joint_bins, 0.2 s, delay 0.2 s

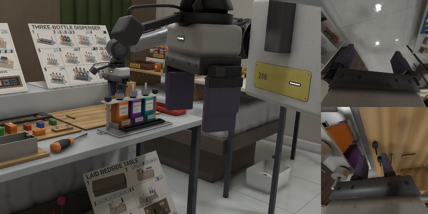R joints 67 99 -81 100 91 -76 -23, 335 -632 117, 0 0 -100, 42 -91 -1, 36. L joints 107 60 -95 102 101 -98 42, 506 347 294, 0 0 -100, 0 -100 0, 94. Torso joints 297. Base. Camera 719 740 400, -37 -90 -23, -93 38 4

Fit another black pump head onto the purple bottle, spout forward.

124 125 124 125 127 135 128 98 128 128 128 128 128 128 128 255 128 128 128 128
